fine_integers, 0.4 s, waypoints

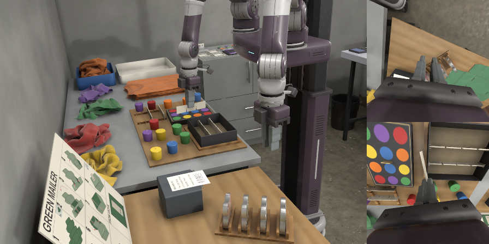R 407 37 119, 5 3 -100, -23 97 1, 1. L 315 543 159, 0 1 -100, -20 98 1, 16. Base. Camera 746 1337 634, -21 -89 -40, -96 26 -8
40730,3653,11853,-3563,30648,295,141,31461,54284,15940,3112,-31226,-119,1640,0,0,0

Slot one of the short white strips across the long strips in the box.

35959,8249,10993,-159,30605,-137,0,31467,54268,15950,3114,-31229,-118,1640,0,-3,2
